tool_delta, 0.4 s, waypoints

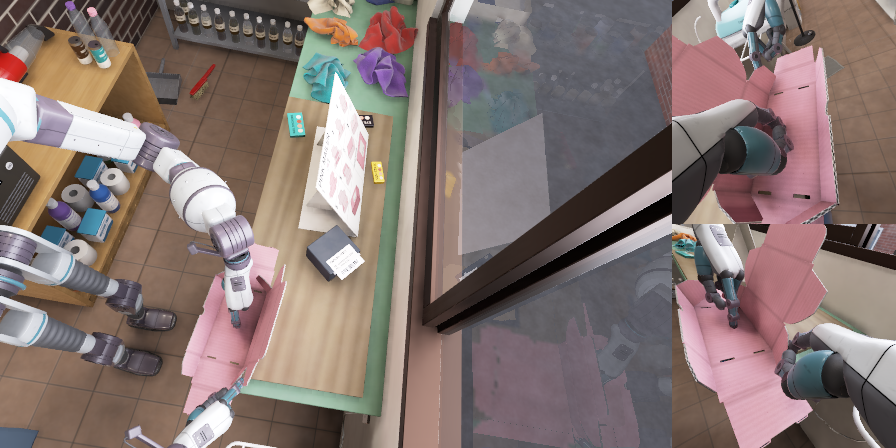R -190 1096 9, -8 94 32, 87 -9 49, 0, tips 44 96 117, 39 137 150, 8 50 80. L -158 1089 287, -5 99 15, -25 -16 95, 0, tips 44 -96 117, 40 -135 150, 7 -50 80. Base. Camera 1949, 10 90 43, 99 -11 0

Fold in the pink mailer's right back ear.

R526499498503487485500t500500500i500500500m500500500 L500500508495500500500t500501501i500498499m500500500 B500500500
